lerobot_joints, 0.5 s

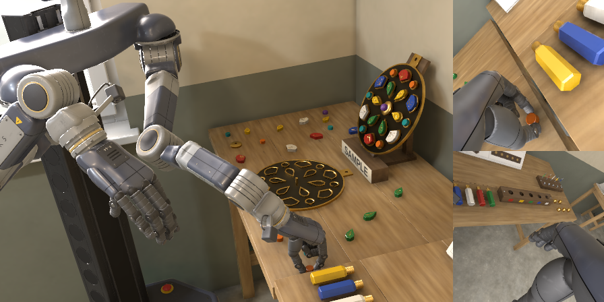R joints 69 85 -50 100 74 -97 22, 478 -350 314, 0 0 -100, 100 0 0, 96, tips 15 -12 123, 21 106 124, 4 106 125, -13 107 122, -28 104 102. L joints -53 63 59 40 -83 -68 63, 615 -45 15, 0 0 -100, -81 -59 0, 5, tips 15 -34 125, 15 -64 126, 6 -43 74, -10 -40 66, -21 -39 60. Torso joints 527. Base. Camera 969 -790 752, -51 72 -47, 84 52 -12
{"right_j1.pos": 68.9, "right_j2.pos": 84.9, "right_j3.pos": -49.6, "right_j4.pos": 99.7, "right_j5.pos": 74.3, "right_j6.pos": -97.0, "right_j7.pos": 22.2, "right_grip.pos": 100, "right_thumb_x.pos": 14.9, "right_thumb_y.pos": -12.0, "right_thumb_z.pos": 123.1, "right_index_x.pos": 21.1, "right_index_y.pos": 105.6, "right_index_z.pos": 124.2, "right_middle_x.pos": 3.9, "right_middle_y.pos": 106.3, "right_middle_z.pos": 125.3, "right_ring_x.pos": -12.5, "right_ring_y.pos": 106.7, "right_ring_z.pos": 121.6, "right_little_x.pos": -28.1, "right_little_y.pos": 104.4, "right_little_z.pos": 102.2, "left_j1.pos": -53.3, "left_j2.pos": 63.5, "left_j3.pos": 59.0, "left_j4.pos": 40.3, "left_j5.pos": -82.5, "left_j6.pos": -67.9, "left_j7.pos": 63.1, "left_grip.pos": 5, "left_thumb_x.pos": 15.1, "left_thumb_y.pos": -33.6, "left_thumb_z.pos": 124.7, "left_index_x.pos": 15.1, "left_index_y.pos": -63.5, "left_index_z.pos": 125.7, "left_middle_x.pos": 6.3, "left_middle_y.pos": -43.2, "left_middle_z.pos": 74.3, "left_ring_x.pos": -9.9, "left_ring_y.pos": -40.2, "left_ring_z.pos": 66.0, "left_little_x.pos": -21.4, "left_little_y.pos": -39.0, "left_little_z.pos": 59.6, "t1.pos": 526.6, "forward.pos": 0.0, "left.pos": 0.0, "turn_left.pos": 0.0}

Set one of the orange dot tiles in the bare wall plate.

{"right_j1.pos": 68.9, "right_j2.pos": 84.9, "right_j3.pos": -49.6, "right_j4.pos": 99.7, "right_j5.pos": 74.3, "right_j6.pos": -97.0, "right_j7.pos": 22.2, "right_grip.pos": 100, "right_thumb_x.pos": 14.9, "right_thumb_y.pos": -12.0, "right_thumb_z.pos": 123.1, "right_index_x.pos": 21.1, "right_index_y.pos": 105.6, "right_index_z.pos": 124.3, "right_middle_x.pos": 3.9, "right_middle_y.pos": 106.3, "right_middle_z.pos": 125.3, "right_ring_x.pos": -12.6, "right_ring_y.pos": 106.7, "right_ring_z.pos": 121.6, "right_little_x.pos": -28.2, "right_little_y.pos": 104.3, "right_little_z.pos": 102.2, "left_j1.pos": -54.1, "left_j2.pos": 64.0, "left_j3.pos": 59.1, "left_j4.pos": 43.4, "left_j5.pos": -81.9, "left_j6.pos": -69.3, "left_j7.pos": 60.5, "left_grip.pos": 0, "left_thumb_x.pos": 17.1, "left_thumb_y.pos": -52.3, "left_thumb_z.pos": 118.5, "left_index_x.pos": 18.7, "left_index_y.pos": -45.7, "left_index_z.pos": 119.5, "left_middle_x.pos": 6.3, "left_middle_y.pos": -43.3, "left_middle_z.pos": 70.1, "left_ring_x.pos": -9.9, "left_ring_y.pos": -40.2, "left_ring_z.pos": 62.2, "left_little_x.pos": -20.4, "left_little_y.pos": -39.6, "left_little_z.pos": 55.8, "t1.pos": 526.6, "forward.pos": 0.1, "left.pos": -0.1, "turn_left.pos": 0.0}
